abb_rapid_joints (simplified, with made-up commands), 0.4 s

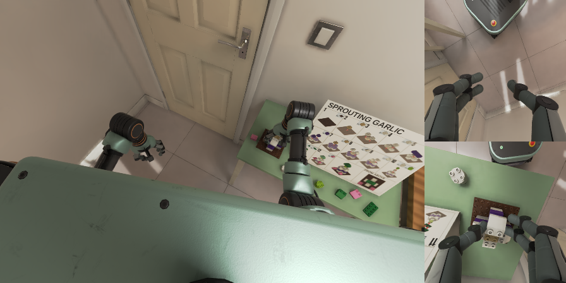R joints 14 -3 86 -2 -100 -86, 497 -215 832, 1 1 -100, 7 100 1, 29, tips 0 -21 146, 12 30 146, -12 21 147. L joints -18 25 125 24 -103 -34, 317 309 867, 0 0 -100, -67 74 0, 42, tips 0 30 146, 12 -29 147, -12 -28 146. Torso joints 791. Base. Camera 113 12 1531, 43 8 -90, 19 -98 0
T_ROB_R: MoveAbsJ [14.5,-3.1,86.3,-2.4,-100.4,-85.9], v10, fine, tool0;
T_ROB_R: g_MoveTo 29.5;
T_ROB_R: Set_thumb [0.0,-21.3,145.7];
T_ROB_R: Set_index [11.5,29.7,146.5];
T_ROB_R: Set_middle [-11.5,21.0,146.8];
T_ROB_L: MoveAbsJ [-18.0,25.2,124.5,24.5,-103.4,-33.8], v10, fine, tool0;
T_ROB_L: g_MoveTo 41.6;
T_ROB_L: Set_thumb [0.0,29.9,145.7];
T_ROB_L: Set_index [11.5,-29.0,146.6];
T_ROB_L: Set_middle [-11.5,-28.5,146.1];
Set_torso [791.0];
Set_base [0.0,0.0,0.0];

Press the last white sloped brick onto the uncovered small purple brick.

T_ROB_R: MoveAbsJ [14.7,-3.0,83.0,-2.9,-97.2,-87.7], v50, fine, tool0;
T_ROB_R: g_MoveTo 14.4;
T_ROB_R: Set_thumb [0.0,-13.2,143.0];
T_ROB_R: Set_index [11.5,30.1,146.8];
T_ROB_R: Set_middle [-11.5,6.6,142.0];
T_ROB_L: Set_thumb [0.0,29.3,145.8];
T_ROB_L: Set_index [11.5,-29.4,146.6];
T_ROB_L: Set_middle [-11.5,-28.6,146.0];
Set_base [-0.1,0.0,0.0];
